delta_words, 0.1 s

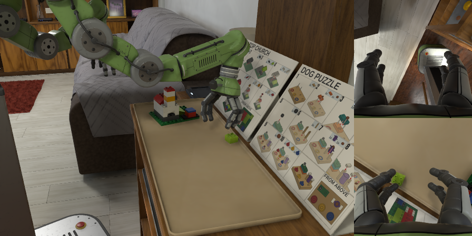R 141 456 997, -17 97 -20, -77 0 64, 70, tips 19 -43 145, 18 43 146, -18 43 146, -18 -43 146. L -332 401 1442, 0 100 0, 56 0 -83, 126, tips 18 74 147, 18 -74 147, -18 -74 147, -18 74 147. Base. Camera 523, 0 41 91, 100 0 0

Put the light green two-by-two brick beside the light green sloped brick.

R right 20 down 12 near 21 tipnear 2 cw 18 tipleft 2t500501501i500500500m500500500r500500500 L right 0 B500500500
